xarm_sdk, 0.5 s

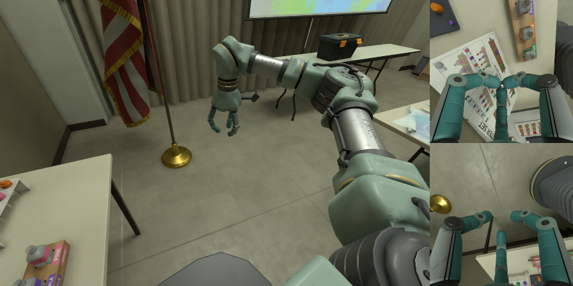R 533 -352 284, 0 -1 -100, -54 84 0, 35, tips 0 -26 146, 22 13 146, -22 13 146. L 361 421 299, -1 0 -100, 7 -100 0, 6, tips 0 11 130, 10 -5 131, -10 -5 131. Base. Camera 98 -43 661, 66 -40 -64, -52 -86 0
right.set_servo_cartesian([532.8, -351.5, 283.6, -179.8, -0.2, -147.5])
right.set_gripper_position(212)
right.move_thumb(0.0, -26.2, 146.1)
right.move_index(22.3, 12.9, 146.3)
right.move_middle(-21.9, 12.6, 146.0)
left.set_servo_cartesian([360.9, 421.0, 298.8, -179.8, 0.3, 3.7])
left.set_gripper_position(38)
left.move_thumb(0.0, 11.3, 130.4)
left.move_index(9.9, -4.9, 130.7)
left.move_middle(-10.0, -5.3, 130.9)
base.move(0.0, 0.0, 0.0)

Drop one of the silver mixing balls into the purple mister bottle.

right.set_servo_cartesian([532.6, -352.2, 283.5, -179.8, -0.2, -147.5])
right.move_index(23.0, 13.3, 146.3)
right.move_middle(-22.6, 13.0, 146.0)
left.set_servo_cartesian([446.9, 297.8, 260.2, -179.9, 0.1, 3.8])
left.set_gripper_position(0)
left.move_thumb(0.0, 4.9, 125.6)
left.move_index(-2.2, 0.8, 121.3)
left.move_middle(3.0, 1.6, 120.9)
base.move(0.1, -0.2, 0.0)
